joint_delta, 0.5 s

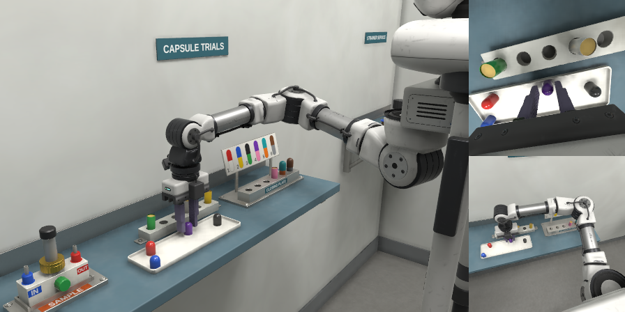R joints 16 103 -92 102 -78 85 -95, 651 292 29, 0 1 -100, 1 -100 -1, 31. Torso joints 618. Base. Camera -37 940 484, 61 -74 -29, -77 -64 0

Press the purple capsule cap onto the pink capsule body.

R498499494501494498503487 B500500500
